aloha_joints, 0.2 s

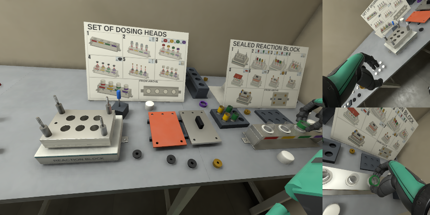R joints 92 143 -82 109 90 -51 14, 208 -689 92, 0 0 -100, 71 -70 0, 30, tips 15 24 124, 23 69 125, 6 69 125, -10 42 56, -22 42 51. L joints 99 89 -52 128 106 -80 9, 413 261 224, 0 0 -100, -83 56 0, 37, tips 15 -21 124, 23 -73 126, 6 -73 125, -10 -40 66, -22 -39 60. Torso joints 160. Base. Head -30 28. Camera 183 -46 389, 63 -44 -64, -49 -87 12
[1.731, 1.549, -0.901, 2.228, 1.850, -1.395, 0.160, 0.39, 0.015, -0.021, 0.124, 0.023, -0.073, 0.126, 0.006, -0.073, 0.125, -0.010, -0.040, 0.066, -0.022, -0.039, 0.060, 1.603, 2.498, -1.433, 1.902, 1.578, -0.898, 0.248, 0.31, 0.015, 0.024, 0.124, 0.023, 0.069, 0.125, 0.006, 0.069, 0.125, -0.010, 0.042, 0.056, -0.022, 0.042, 0.051, 0.160, 0.000, 0.000, 0.000, -0.523, 0.494]

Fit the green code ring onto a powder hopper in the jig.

[1.731, 1.549, -0.901, 2.228, 1.850, -1.395, 0.160, 0.39, 0.015, -0.021, 0.124, 0.024, -0.073, 0.126, 0.006, -0.073, 0.125, -0.010, -0.041, 0.066, -0.021, -0.039, 0.059, 1.605, 2.497, -1.452, 1.904, 1.568, -0.883, 0.252, 0.16, 0.016, 0.036, 0.121, 0.023, 0.063, 0.124, 0.006, 0.063, 0.123, -0.011, 0.042, 0.057, -0.022, 0.042, 0.051, 0.160, 0.000, 0.000, 0.000, -0.522, 0.493]
